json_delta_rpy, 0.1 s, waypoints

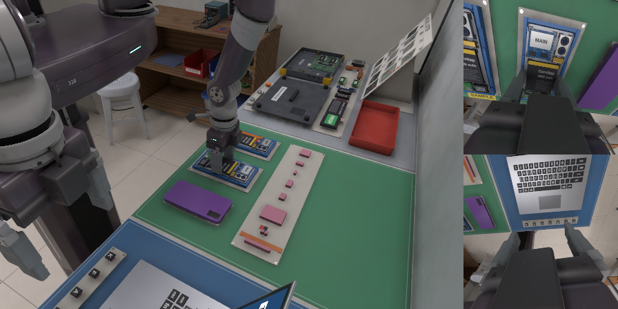R 299 -286 1066, 0 0 -100, 0 -100 0, 94. L 312 158 829, -1 0 -100, -10 -99 0, 60. Base. Camera 550 -417 1362, -27 73 -63, 93 37 2

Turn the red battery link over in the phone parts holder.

{"right": {"position": {"x": -0.1, "y": -0.2, "z": 0.0}, "rotation": {"roll": 0.0, "pitch": -0.1, "yaw": 0.0}}, "left": {"position": {"x": -0.4, "y": 0.1, "z": 7.7}, "rotation": {"roll": 0.2, "pitch": -0.7, "yaw": -0.1}}, "base": {"forward": 0.3, "left": -0.7, "turn_left": -0.1}}
